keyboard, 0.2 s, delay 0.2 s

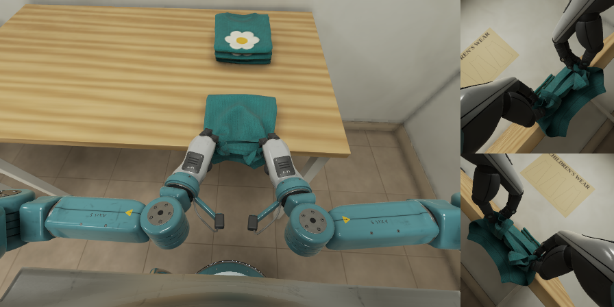R 88 445 270, -4 76 64, -15 -64 75, 0, tips 16 47 121, 22 60 126, 4 52 123. L -48 443 277, 11 76 64, -22 65 -73, 0, tips 17 -45 121, 21 -61 126, 5 -59 125. Base. Camera 1266, 0 86 51, 100 0 0

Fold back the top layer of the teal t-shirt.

R> f2 k1 thumb -3 -17 12 index 1 11 7 middle 0 6 4 L> a1 f2 k1 thumb -3 17 11 index 0 -11 7 middle -1 -6 4
